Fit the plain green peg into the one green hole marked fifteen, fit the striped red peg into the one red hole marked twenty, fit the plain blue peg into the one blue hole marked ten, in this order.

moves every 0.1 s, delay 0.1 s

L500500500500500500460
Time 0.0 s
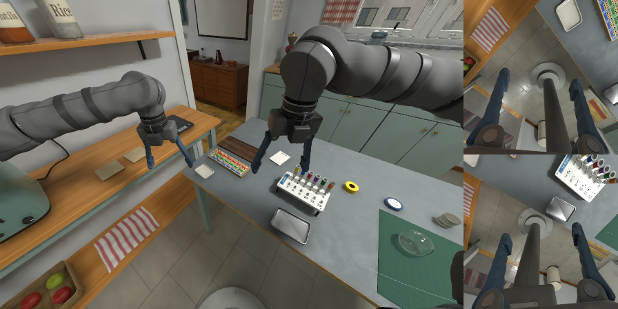C543 R535580322500600500600500505124e616528307 L448600345500600500600500505124e379545298

L504502507501501500460
L510506518503502500460
L518511532505504499500
L525515544507505499460
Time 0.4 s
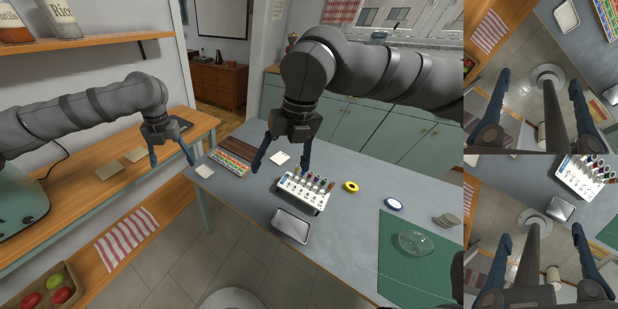C543 R535580322500600500600500505124e616528307 L450602348500600502600500503110e381546299

L529517552509506499460
L531519555510506499460
L532521556510507499460
L531522556510507499460e537529521
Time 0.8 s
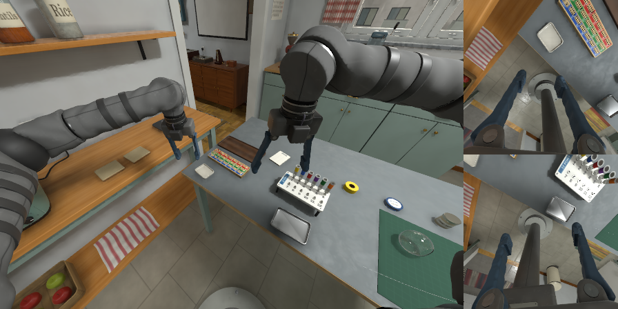C543 R535580322500600500600500505124e616528307 L459607365501599510600499497046e391552307

L531524555510507499472
L531525555511507498500
L531527554511507498500
L530529553511507499500
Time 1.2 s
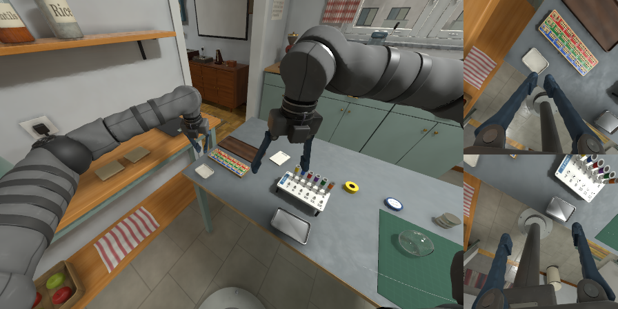C543 R535580322500600500600500505124e616528307 L470616384504598520599498488014e404561314

L529532551511506499500
L528535550511506499500
L525536546511506499500
L522538540510506499500
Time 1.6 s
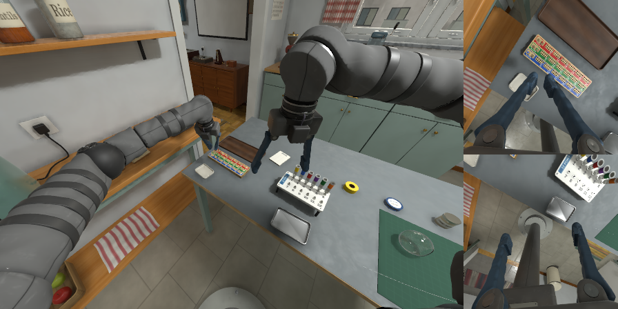C543 R535580322500600500600500505124e616528307 L480627401507595529598499481014e419569318

L518535532509505499500
L513530524508504499500
L508521516506503499500
L504511508
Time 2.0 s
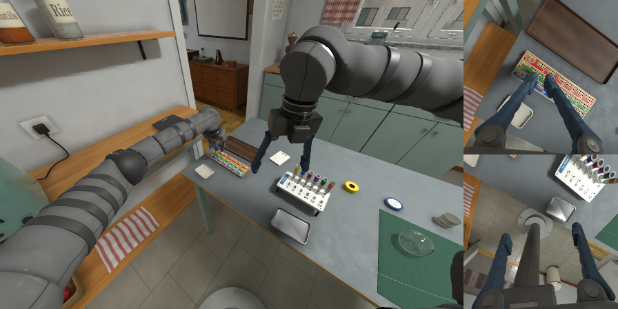C543 R535580322500600500600500505124e616528307 L486638412510592537597500475014e431576319

hold
L501501501
hold
hold
L500505500
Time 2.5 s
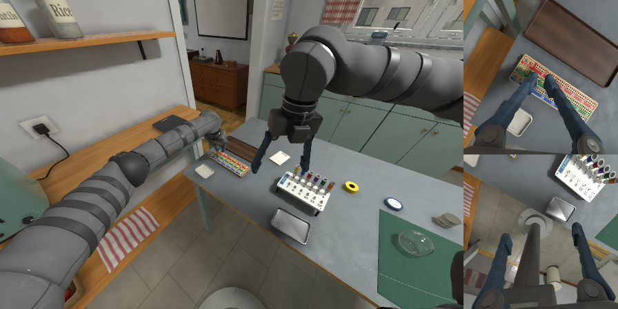C543 R535580322500600500600500505124e616528307 L486640413511591539597500474014e432577319

L499514500
L499521500
L499523500
L500520500
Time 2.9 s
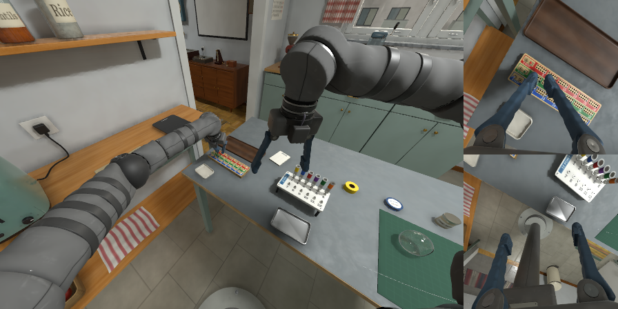C543 R535580322500600500600500505124e616528307 L486644413511591539596500474014e433579318

L500515500
L500509500
L500505500
hold
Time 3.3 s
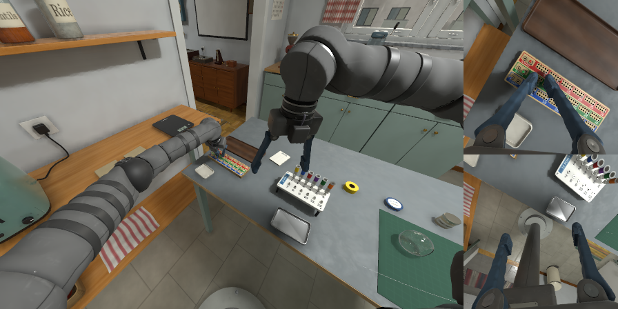C543 R535580322500600500600500505124e616528307 L486649413511591539596500474014e434582318

L500501500500500500486
L500500500
hold
hold
hold
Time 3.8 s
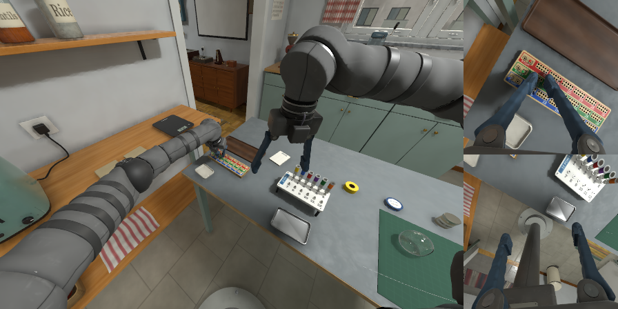C543 R535580322500600500600500505124e616528307 L486650413511591539596500474014e434582318

hold
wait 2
L500499500
L500497500
L500494500
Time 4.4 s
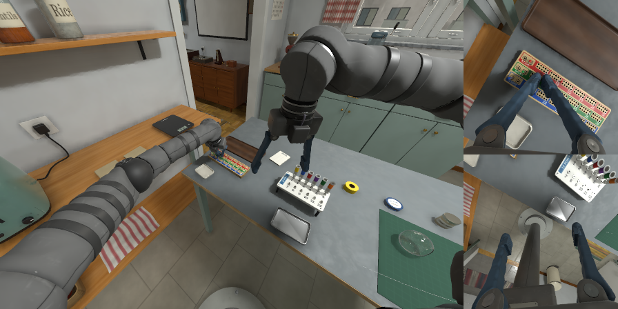C543 R535580322500600500600500505124e616528307 L486650413511591539596500474002e434582318

L500491500
L500486500
L502483498
L512482489
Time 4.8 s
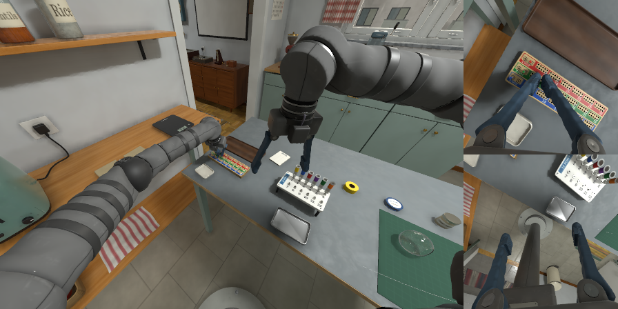C543 R535580322500600500600500505124e616528307 L486647413511591539597500474002e433581318

L525486479e495495501
L534495471
L535505470
L525512479
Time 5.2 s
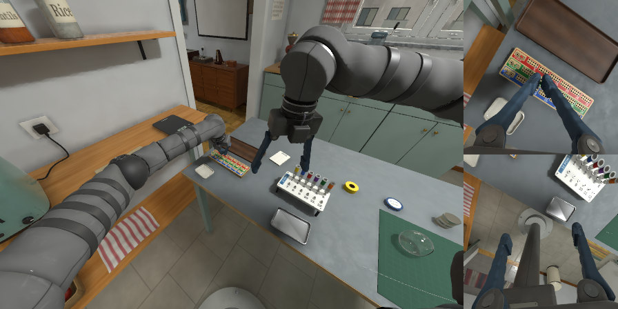C543 R535580322500600500600500505124e616529307 L493642408511591540597500474002e431579318

L513514489
L504509497
hold
hold
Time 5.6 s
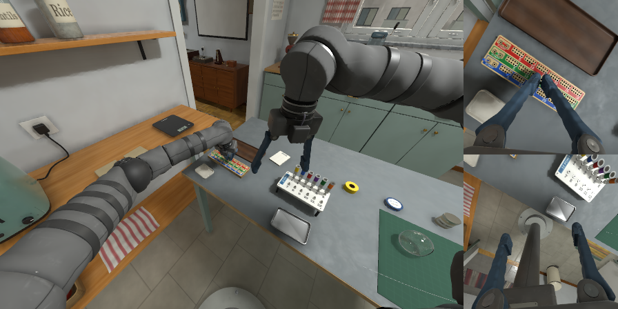C543 R535580322500600500600500505124e616528307 L499646402511591539597500474002e433582318

hold
L500502500
L500504500
L501506500
L501507500
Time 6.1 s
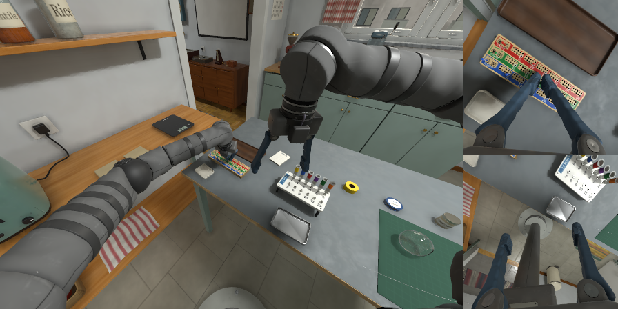C543 R535580322500600500600500505124e616528307 L499647402511591539596500474002e433582317

L500507500
L500507500
L500507500
L500507500
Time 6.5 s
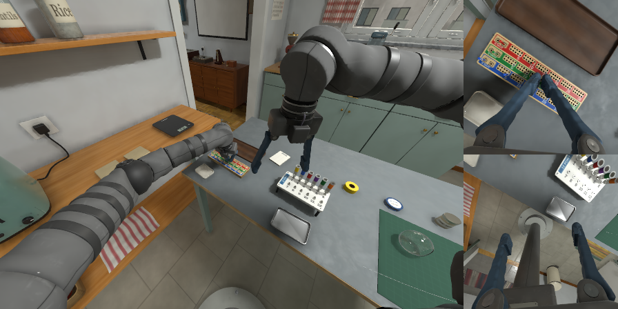C543 R535580322500600500600500505124e616528307 L499649402511591539596500474002e434583317

L500505500
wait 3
L500502500500500500510
L500502500500500500508
hold
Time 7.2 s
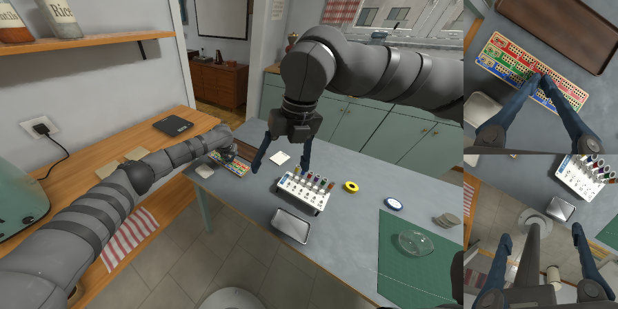C543 R535580322500600500600500505124e616528307 L499650402511591539597500474002e434584317

hold
hold
hold
hold
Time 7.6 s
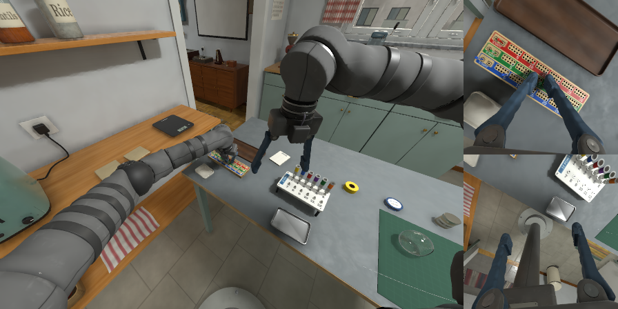C543 R535580322500600500600500505124e616528307 L499651402511591539597500474014e434584317

hold
L499494500
L499489500
L500482500
L500480501
L499480509
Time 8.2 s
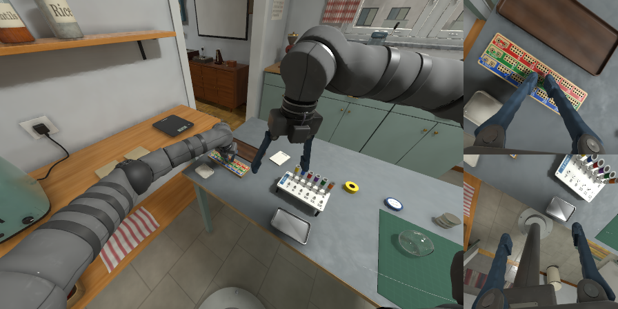C543 R535580322500600500600500505124e616528307 L499648402511591539596500474014e433583317

L495484519
L494493527
L493501528
L495505520
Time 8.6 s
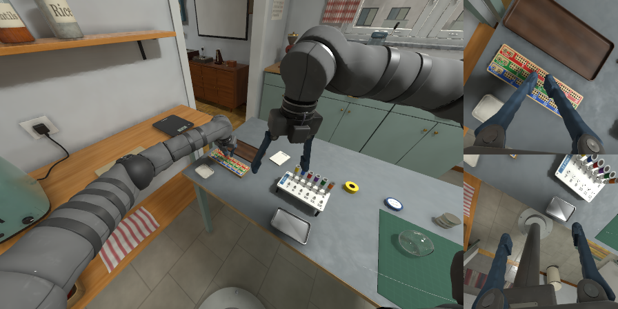C543 R535580322500600500600500505124e616528307 L498642407511591539596500474014e436579319

hold
hold
hold
hold
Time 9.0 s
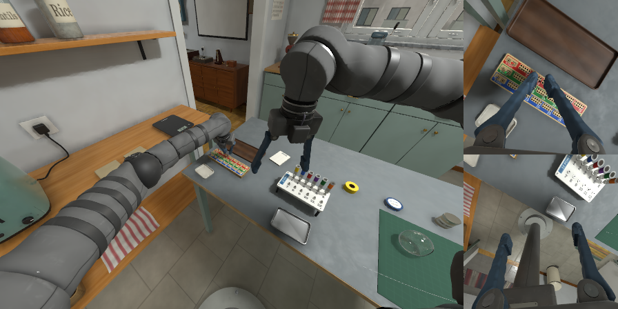C543 R535580322500600500600500505124e616528307 L496643412511592539596500474014e441578319

L500505500
L500510500
L500515500
L500516500
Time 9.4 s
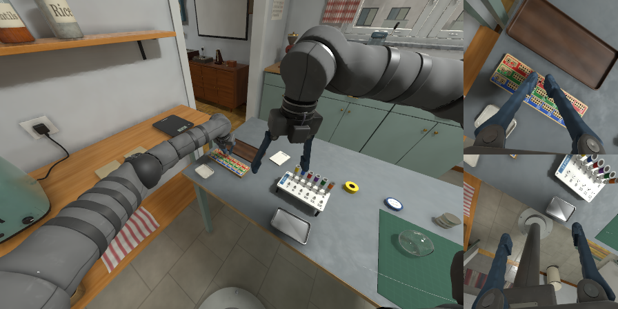C543 R535580322500600500600500505124e616528307 L496644412511591539597500474014e441579319

L500514500
L500510500
L500506500
hold
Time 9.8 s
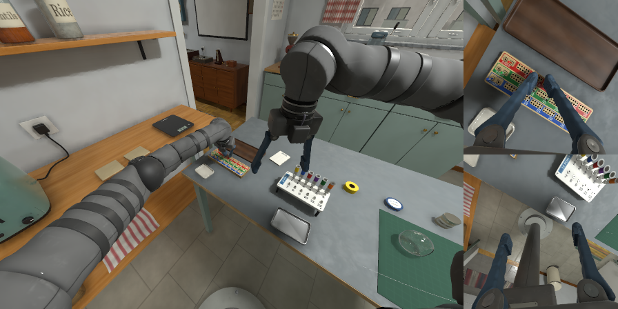C543 R535580322500600500600500505124e616528307 L497649412511591539596500474014e443581318

hold
L500500500500500500486
hold
hold
hold
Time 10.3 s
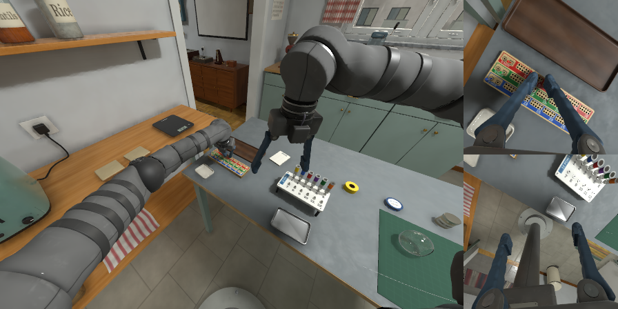C543 R535580322500600500600500505124e616528307 L497650412511591539596500474014e443581318

hold
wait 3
L500499500
L500497500
L500494500
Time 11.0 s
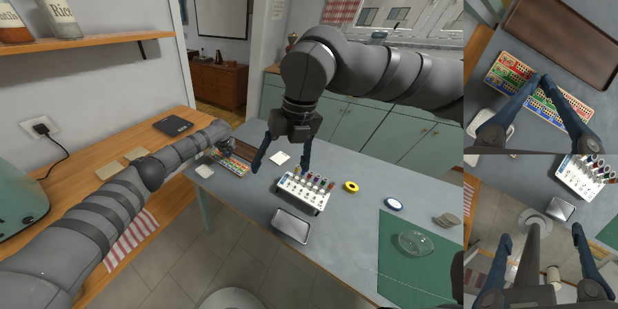C543 R535580322500600500600500505124e616528307 L497650412511591539596500474002e443581318

L500491500
L500486500
L502483498
L513482490e494491503
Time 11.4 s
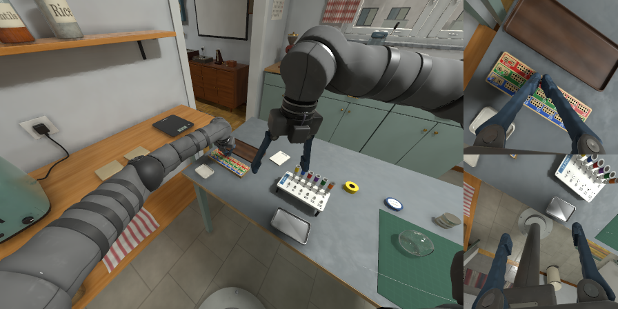C543 R535580322500600500600500505124e616528307 L496647412511591539597500474002e442580318

L525486479
L534495471
L535505470
L525512478
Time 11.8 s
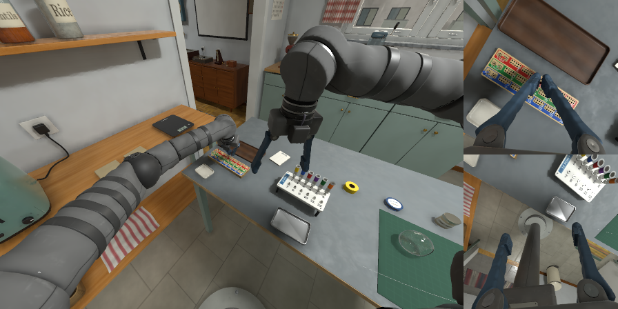C543 R535580322500600500600500505124e616529307 L503642407511591540597500474002e440579319

L513513488
L504510496
hold
hold
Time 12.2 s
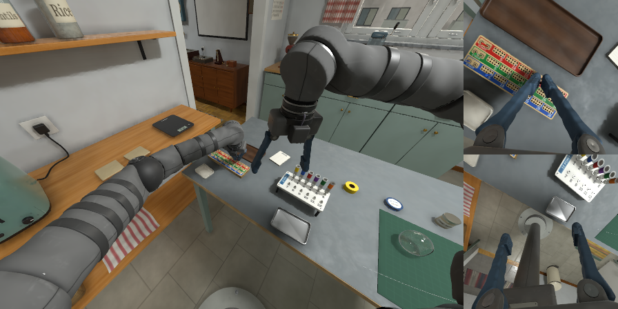C543 R535580322500600500600500505124e616528307 L509646401511591539597500474002e442581318

hold
L500502500
L500504500
L500505500
L500506500
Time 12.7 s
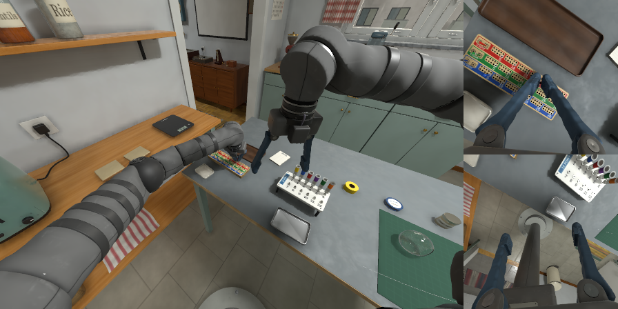C543 R535580322500600500600500505124e616528307 L510647401511591539596500474002e442582318

L500506500
L500507500
L500508500
L500508500
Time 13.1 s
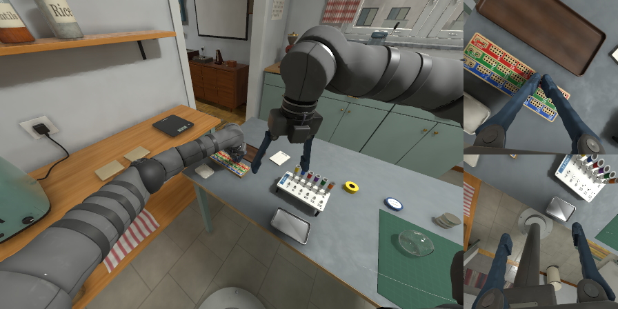C543 R535580322500600500600500505124e616528307 L510649401511591539597500474002e443583318

hold
hold
L500502500
L500502500500500500510
L500502500500500500508
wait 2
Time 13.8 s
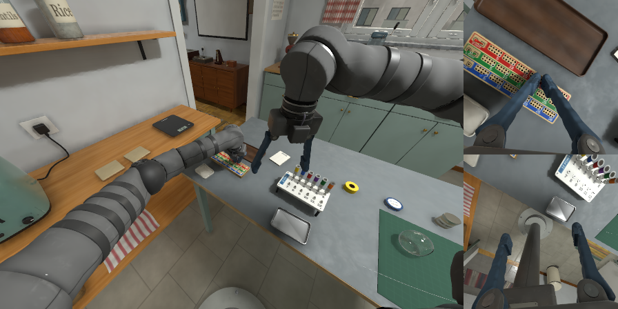C543 R535580322500600500600500505124e616528307 L510650401511591540596500474002e443583318

hold
hold
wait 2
L500494500
L500489500
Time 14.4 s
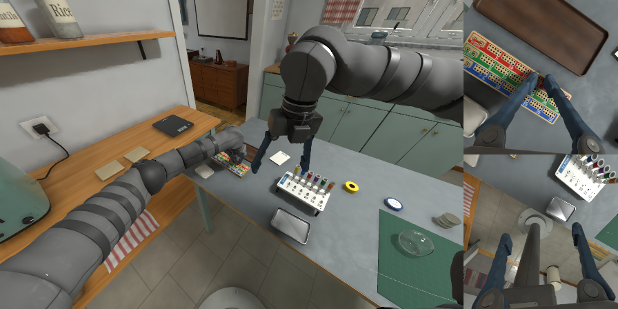C543 R535580322500600500600500505124e616528307 L510651401511591539596500474014e443583317

L500482500
L498480501
L490482503
L479485506
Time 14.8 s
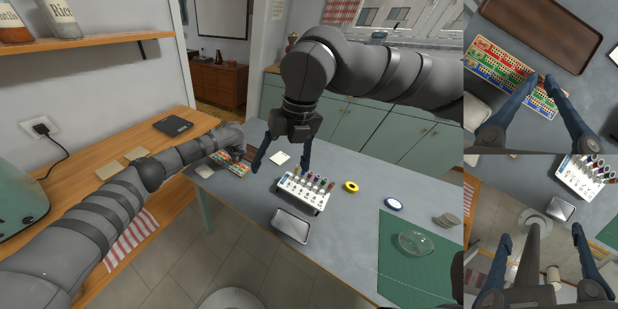C543 R535580322500600500600500505124e616528307 L510646401511591540596500474014e442581318

L465490509
L454493512
L448498513e465497498
L448501513
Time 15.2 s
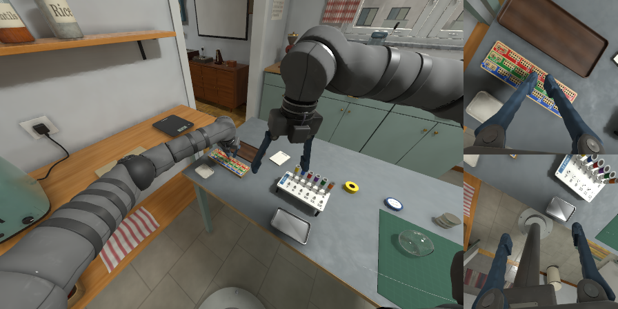C543 R535580322500600500600500505124e616529307 L500641404511591540596500474014e434580318

L456504511
L468506508
L482505504
L492503502
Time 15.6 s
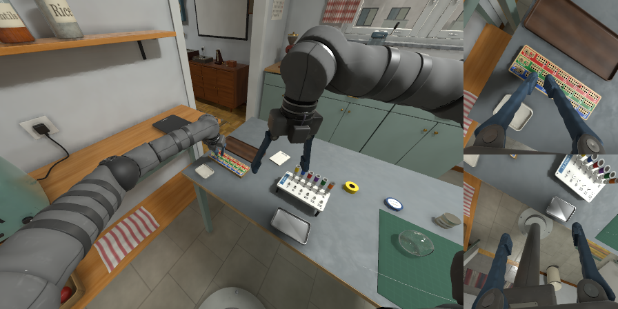C543 R535580322500600500600500505124e616529307 L484642408511591539596500474014e425580317

hold
hold
hold
L500505500
L500510500
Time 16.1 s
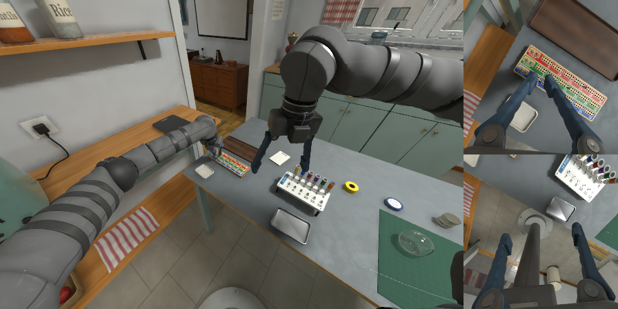C543 R535580322500600500600500505124e616528307 L482643408511591539596500474014e424580317

L500515500
L500516500
L500514500
L500511500
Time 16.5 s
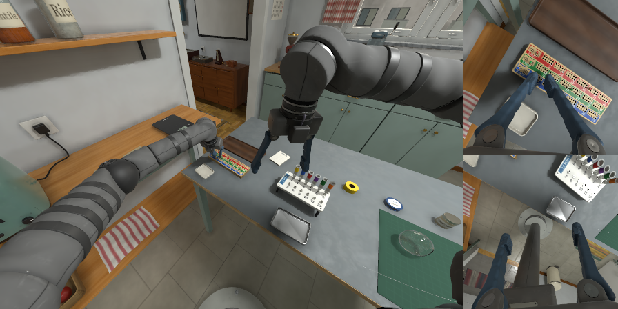C543 R535580322500600500600500505124e616528307 L482647408511591539596500474014e424582316

L500506500
hold
hold
L500500500500500500486
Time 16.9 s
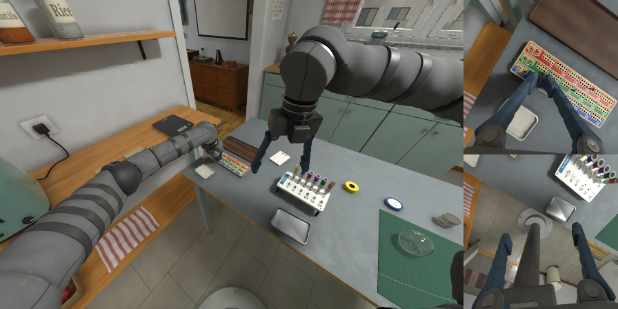C543 R535580322500600500600500505124e616528307 L482650408511591539596500474014e425583316

hold
hold
hold
hold
hold
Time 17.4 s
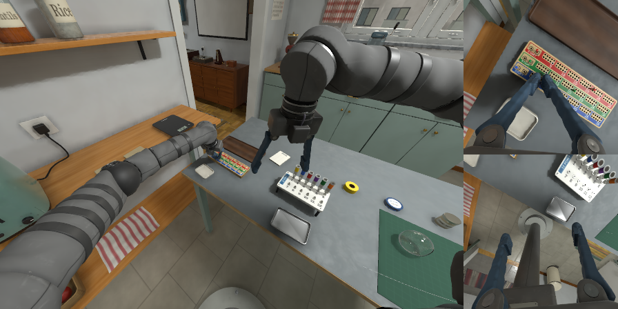C543 R535580322500600500600500505124e616528307 L482650408511591539596500474002e425583316

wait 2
L500498500
L500497500
L500494500
L500492500
L500487500
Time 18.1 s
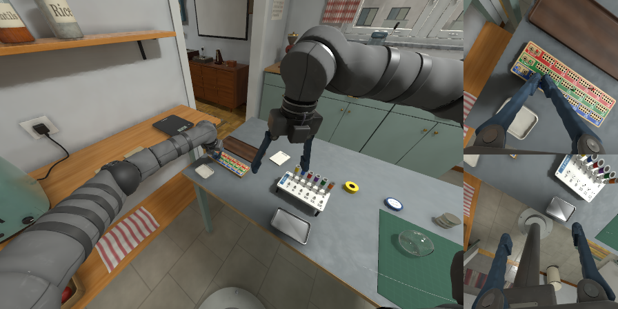C543 R535580322500600500600500505124e616528307 L482649408511591539596500474002e425583316

L501483499
L506482495
L513486489
L517495485
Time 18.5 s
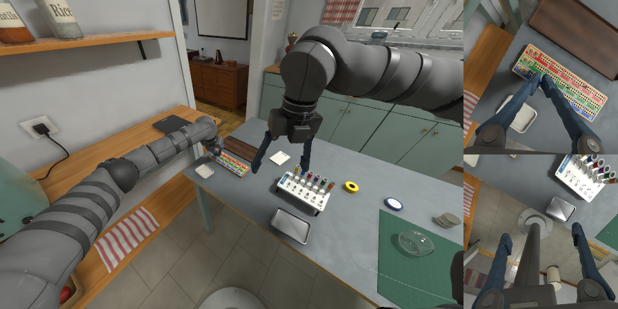C543 R535580322500600500600500505124e616528307 L483643407511591540596500474002e424581316

L518505485
L513511489
L507513495
L502510498
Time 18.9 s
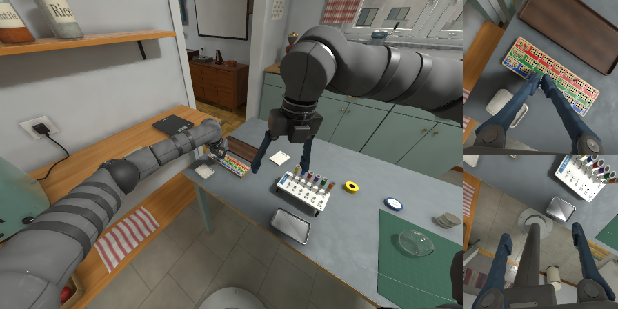C543 R535580322500600500600500505124e616528307 L488645403511591539596500474002e424582316

hold
hold
hold
L500502500
L500504500
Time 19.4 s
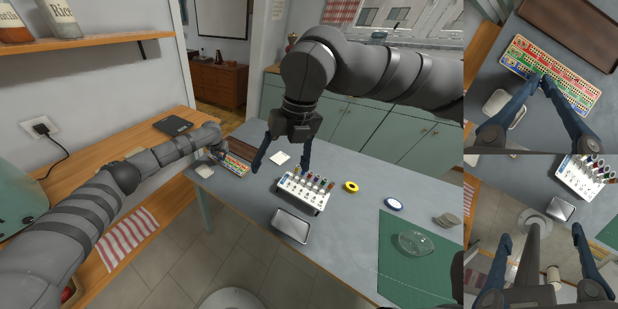C543 R535580322500600500600500505124e616528307 L488647403511591539596500474002e425583316

L500505500
L500506500
L500506500
L500507500
